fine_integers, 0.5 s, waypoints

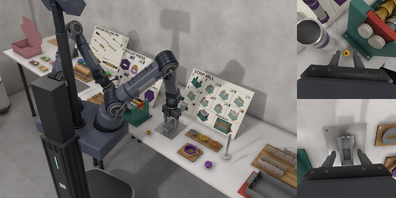R 351 -390 40, 0 0 -100, -18 -98 0, 70. L 384 31 50, 22 -42 -88, -89 -46 -1, 41. Base. Camera -879 -945 1148, 71 41 -57, 50 -87 0
35112,-38994,4042,-31252,2887,-46,6977,38351,3134,4967,24118,-14685,6175,4093,0,0,0

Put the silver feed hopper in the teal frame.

35062,-38936,2861,-31256,2886,-52,6977,38348,3124,4968,24102,-14707,6158,4094,3,-1,0
